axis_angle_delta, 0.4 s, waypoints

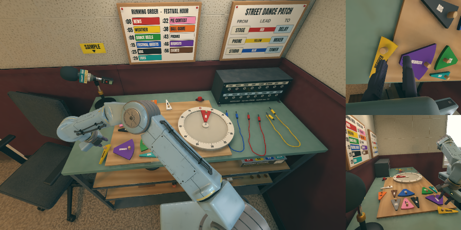R 486 485 87, 33 -28 -90, 50 -76 42, 28. Camera 21 178 702, 71 -7 -71, -9 -100 0

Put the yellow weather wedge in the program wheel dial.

position: -0.7 2.2 -2.1; rotation: -0.97 0.05 0.23 1.1
